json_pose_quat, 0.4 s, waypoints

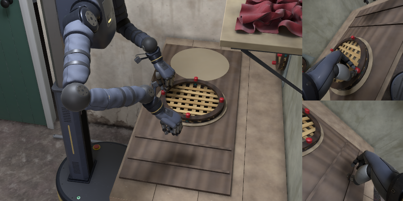R 430 -318 125, 0 0 -100, 100 -5 0, 14, tips 15 26 124, 15 67 126, 6 43 74, -10 40 66, -21 39 60. L 354 28 79, 0 0 -100, -84 55 0, 0, tips 15 -38 124, 16 -56 125, 6 -44 74, -10 -40 66, -22 -39 59. Base. Camera 541 -1525 1285, -12 76 -63, 99 15 -1
{"right": {"position": [0.430, -0.318, 0.125], "rotation": [0.000, -0.725, -0.689, -0.002], "gripper": 0.014, "thumb": [0.015, 0.026, 0.124], "index": [0.015, 0.067, 0.126], "middle": [0.006, 0.043, 0.074], "ring": [-0.010, 0.040, 0.066], "little": [-0.021, 0.039, 0.060]}, "left": {"position": [0.354, 0.028, 0.079], "rotation": [0.001, 0.475, -0.880, 0.000], "gripper": 0.000, "thumb": [0.015, -0.038, 0.124], "index": [0.016, -0.056, 0.125], "middle": [0.006, -0.044, 0.074], "ring": [-0.010, -0.040, 0.066], "little": [-0.022, -0.039, 0.059]}, "base": [0.000, 0.000, 0.000]}

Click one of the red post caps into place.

{"right": {"position": [0.430, -0.317, 0.125], "thumb": [0.015, 0.027, 0.124], "ring": [-0.010, 0.040, 0.065]}, "left": {"position": [0.352, 0.028, 0.058], "rotation": [0.001, 0.475, -0.880, 0.001], "gripper": 0.001, "index": [0.017, -0.056, 0.125], "middle": [0.006, -0.044, 0.075], "little": [-0.021, -0.039, 0.059]}}
